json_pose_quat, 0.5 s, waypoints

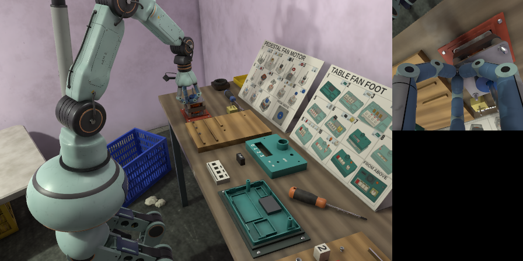R 373 244 84, 0 0 -100, 87 49 0, 7, tips 0 -11 134, 10 5 133, -10 5 134. Base. Camera 107 -934 633, 20 84 -50, 95 -29 -9
{"arm": {"position": [0.373, 0.244, 0.084], "rotation": [0.000, -0.504, -0.864, 0.000], "gripper": 0.007, "thumb": [0.000, -0.011, 0.134], "index": [0.010, 0.005, 0.133], "middle": [-0.010, 0.005, 0.134]}, "base": [0.000, 0.000, 0.000]}

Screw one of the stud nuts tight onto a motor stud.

{"arm": {"rotation": [0.004, -0.209, -0.978, 0.001], "gripper": 0.000, "thumb": [0.000, -0.006, 0.132], "index": [0.007, 0.003, 0.132], "middle": [-0.007, 0.004, 0.132]}, "base": [-0.001, 0.001, 0.000]}
